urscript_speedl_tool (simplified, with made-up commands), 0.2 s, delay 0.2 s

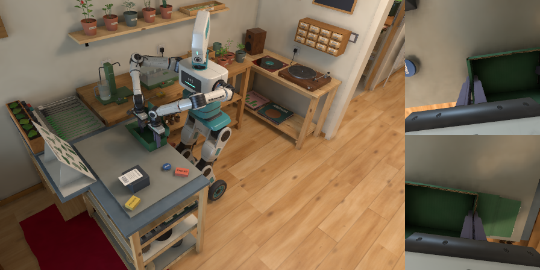R -372 1280 1587, 0 100 0, -65 0 76, 2. L -237 1265 1427, 2 100 -1, -65 2 76, 9. Base. Camera 1307, 3 63 77, 100 -5 0

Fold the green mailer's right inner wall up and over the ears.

right: speedl(in_tool([0.000, 0.000, 0.000, 0.00, 0.00, 0.00]), a=5)
right: rq_move(255)
left: speedl(in_tool([0.000, 0.000, 0.000, 0.00, 0.00, 0.00]), a=5)
left: rq_move(255)
set_base([0.000, 0.000, 0.00])
